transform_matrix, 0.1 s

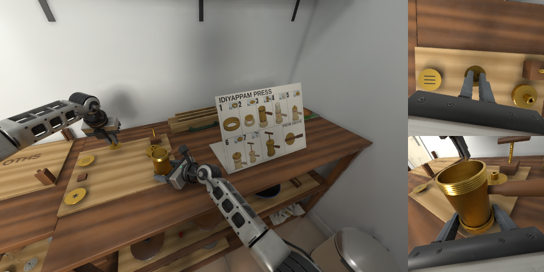R 483 215 28, 31 86 -41, 94 -34 0, 69. L 564 463 77, 28 10 -96, 35 -94 0, 13. Base. Camera 126 12 482, 79 11 -61, 14 -99 0
right matrix: 0.140 0.939 0.313 0.483 0.383 -0.343 0.858 0.215 0.913 0.000 -0.408 0.028; gripper: 0.069
left matrix: 0.896 0.348 0.276 0.564 0.332 -0.938 0.104 0.463 0.295 -0.002 -0.956 0.077; gripper: 0.013
base: 0.000 0.000 0.000

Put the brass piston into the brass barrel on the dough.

right matrix: 0.140 0.939 0.313 0.483 0.384 -0.343 0.857 0.215 0.913 0.000 -0.408 0.028; gripper: 0.059
left matrix: 0.911 0.303 0.281 0.550 0.289 -0.953 0.091 0.420 0.295 -0.002 -0.956 0.095; gripper: 0.000
